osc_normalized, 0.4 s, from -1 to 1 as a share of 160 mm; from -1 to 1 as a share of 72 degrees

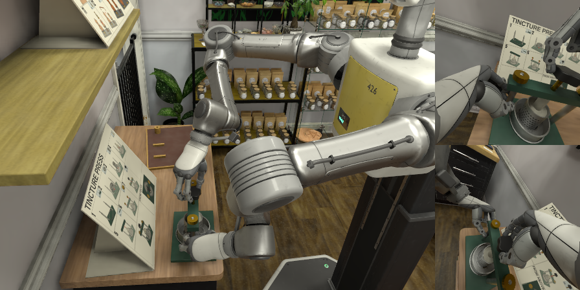R 559 -28 951, -3 0 -100, 70 72 -2, 37, tips 14 25 133, 27 78 135, 6 80 135, -11 46 60. L 567 51 844, 20 -74 -64, -97 -26 0, 8, tips 16 -37 133, 27 -61 136, 7 -62 134, -11 -46 60. Base. Camera 611 691 1600, -14 -82 -56, -99 15 2

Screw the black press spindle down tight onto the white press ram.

[0.009, 0.009, 0.003, -0.004, 0.001, -0.677, 0.56, 0.000, 0.000, 0.000, -0.006, -0.002, -0.001, 0.000, 0.000, 0.000, 0.000, 0.000, 0.000, 0.000, 0.002, 0.000, 0.000, 0.000, 0.000, 1.00, 0.000, 0.000, 0.000, 0.000, 0.000, 0.000, 0.000, 0.000, 0.000, 0.000, 0.000, 0.000, 0.000, 0.000, 0.000]
